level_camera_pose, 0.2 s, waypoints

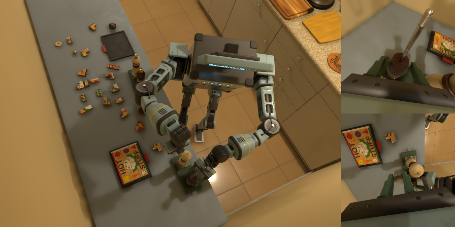R 147 1242 403, -1 100 -1, 89 1 47, 24. L 264 1409 302, -59 64 -49, -64 0 77, 68. Base. Camera 1514, 9 90 44, 99 -10 0
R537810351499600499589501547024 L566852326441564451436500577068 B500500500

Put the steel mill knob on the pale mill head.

R537810351499600499589501547012
